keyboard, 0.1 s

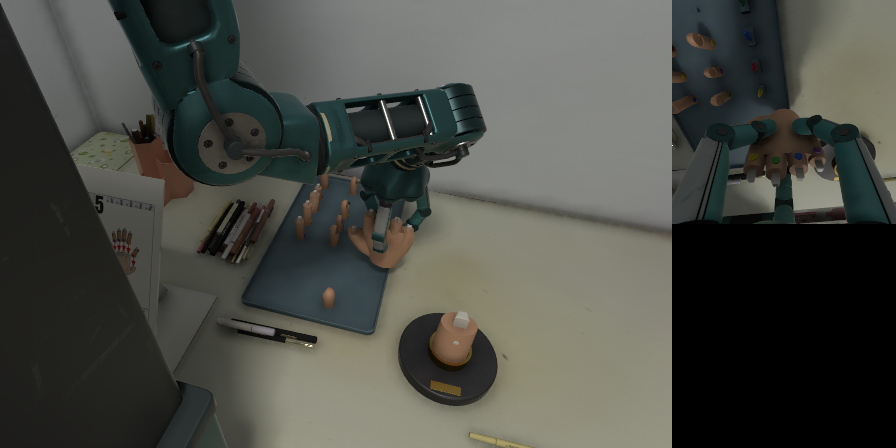R 98 458 491, 2 100 1, 61 0 -79, 30, tips 0 -19 150, 17 10 150, -26 15 152. Base. Camera 553, 2 67 74, 100 -3 0

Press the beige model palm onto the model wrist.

> d17 r1 w2 q7 x16 index -1 0 -1
